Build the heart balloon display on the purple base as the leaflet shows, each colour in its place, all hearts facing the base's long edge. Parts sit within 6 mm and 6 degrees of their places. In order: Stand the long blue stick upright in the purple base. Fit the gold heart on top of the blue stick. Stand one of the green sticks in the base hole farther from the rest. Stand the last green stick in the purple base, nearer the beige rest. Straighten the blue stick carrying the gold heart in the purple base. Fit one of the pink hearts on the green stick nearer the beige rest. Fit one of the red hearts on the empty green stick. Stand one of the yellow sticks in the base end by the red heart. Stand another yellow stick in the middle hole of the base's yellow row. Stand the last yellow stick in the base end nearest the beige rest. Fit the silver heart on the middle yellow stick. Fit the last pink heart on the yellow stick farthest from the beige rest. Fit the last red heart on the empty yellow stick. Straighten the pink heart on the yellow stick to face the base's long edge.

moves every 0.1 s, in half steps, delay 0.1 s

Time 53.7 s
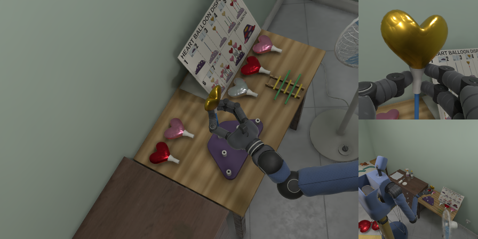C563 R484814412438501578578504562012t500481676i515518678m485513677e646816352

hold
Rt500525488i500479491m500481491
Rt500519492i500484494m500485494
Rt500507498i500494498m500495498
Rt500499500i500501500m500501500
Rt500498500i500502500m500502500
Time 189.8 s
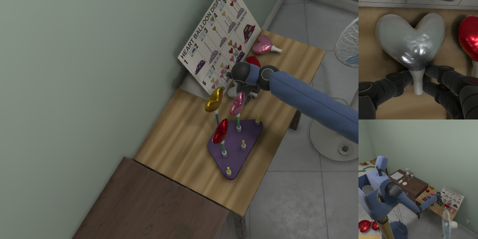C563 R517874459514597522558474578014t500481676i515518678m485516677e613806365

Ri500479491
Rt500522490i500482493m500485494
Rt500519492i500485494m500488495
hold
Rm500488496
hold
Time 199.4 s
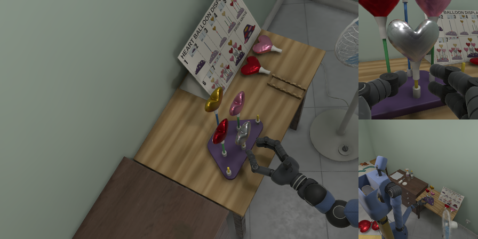C563 R520855390432513572573508568032t500472677i515526678m485526678e684818313

R576480552491512472500t500504499i500497499m500497499
R571478572490512469500t500510497i500492498m500492498
R563480583487512467500t500496502i500503502m500503501e519486546
R551484590484512468500e504490560
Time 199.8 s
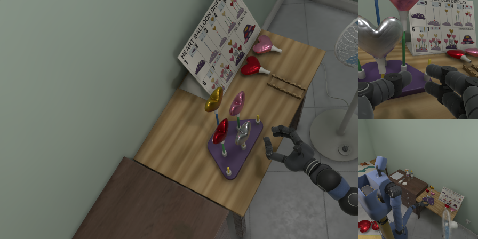C563 R535852404442532575579496562017t500480674i515520676m485520677e692815318

R542486599483512469500e491492571
R531488602481510468500e479494580
R520488604480508467500e467494587
R510492606479506469500i500501500e455494589
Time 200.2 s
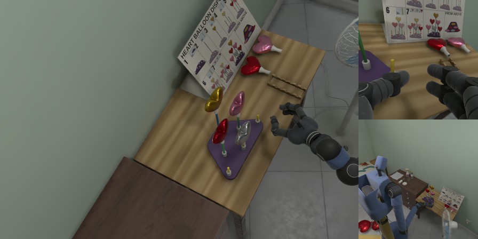C563 R542851426457553573580486558027t500474677i515524678m485524678e689814332

R504492609478506471500e443494585
R499494608478506471500
R495494608478504471500
R494496605477502472500
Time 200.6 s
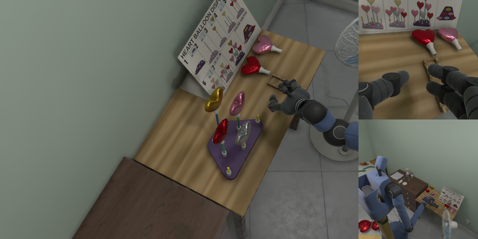C563 R542851449472571565579478558028t500474677i515524678m485524678e676813348

R494498605476502474500
R494500605476502474500
R496500606476500474500
R497502607476498474500
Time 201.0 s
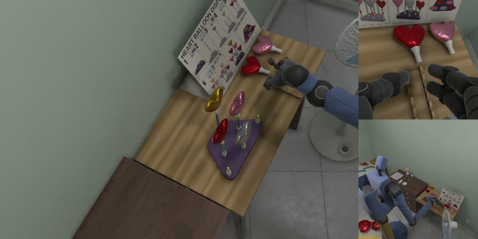C563 R541852472488584552574473561028t500474677i515525678m485524678e651814355

R500504607476498474500
R505506607476496477500
R510508606475494479500
R513512600475492479500
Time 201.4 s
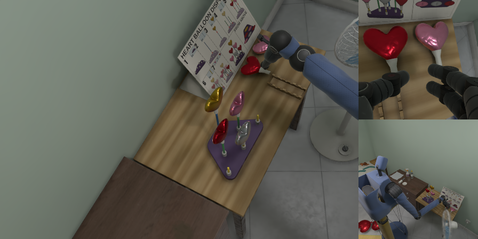C563 R542855494502593536568472568028t500474677i515525678m485524678e627806370

R515518592477490480500
R515530565481492482500
R511538532486496487500
R507524511495500493500
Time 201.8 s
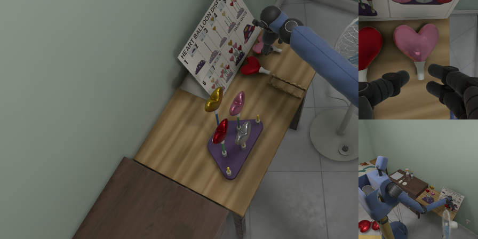C563 R545862509512597522560475576028t500474677i515525678m485524678e614793386

hold
R502496497
hold
hold
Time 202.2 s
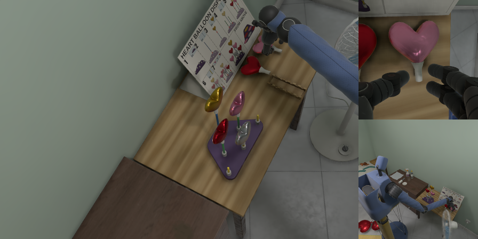C563 R545862509514597522560474576028t500474677i515525678m485524678e614793387

hold
R506522501502496501500
R513544505502494504500
R515552506e491480523
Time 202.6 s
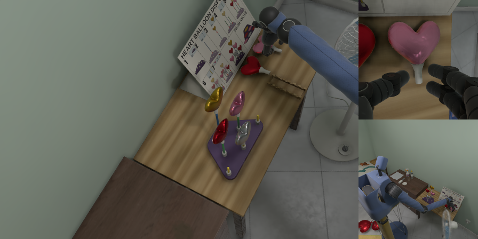C563 R546868510512597523559474577028t500474677i515525678m485524678e615793386

R508540507
R504524505502498501500
R503510499
R504502498
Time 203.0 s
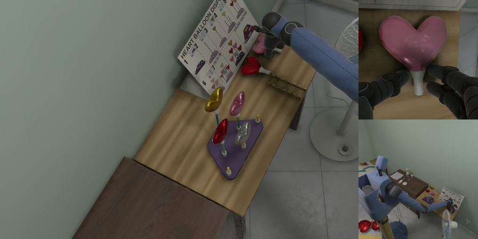C563 R547874512511597523558474577027t500475676i515525678m485524678e615792388

hold
hold
Rt500504500i500494499m500496500
hold
Rt500504500i500495500m500496500
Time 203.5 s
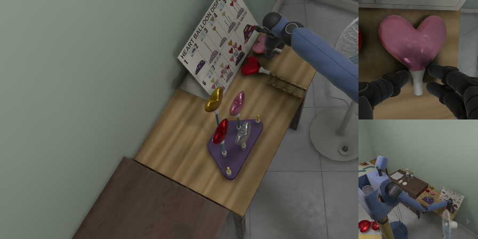C563 R547874512511597523558475577024t500477676i515522678m485523678e615792388

Rt500504500i500496500m500496500
Rt500499500i500496500m500496500
Ri500501500m500495500
Rt500505499i500496499m500497499
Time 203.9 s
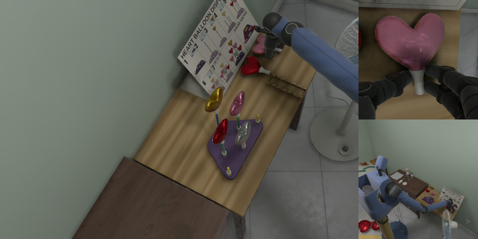C563 R547874512511597523558475577018t500479676i515519678m485519678e615792388

Rt500516494i500488495m500490496
Rt500526489i500479492m500484493
Rt500526487i500477490m500482492
Ri500476490m500481492
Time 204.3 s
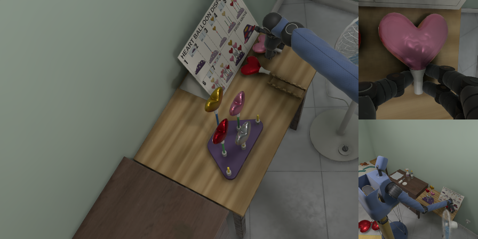C563 R548874512511597523558474577013t500482675i515519678m485517677e616792388

Rt500520491i500480492m500485494
Rt500517493i500482493m500488495
hold
R499496497
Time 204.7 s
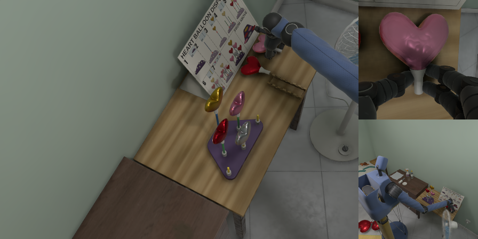C563 R548874512511597524558474577013t500482675i515519678m485517677e616792388

R498478492501500503500
R494448483505500507500
R497432466512500512500
R502440445520500514500t500520491i500480492m500486494
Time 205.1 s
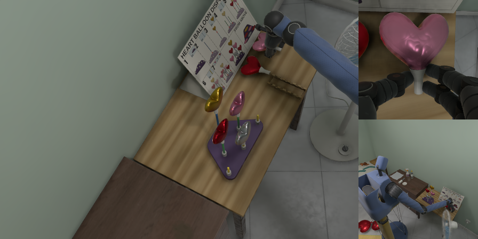C563 R547866509507596527559474576013t500482675i515519678m485516677e620797382

R508452431524500514500t500524488i500477490m500483493
R510460420527500513500t500525488i500476490m500482493
R510464411530498513500
R511466402530498515500
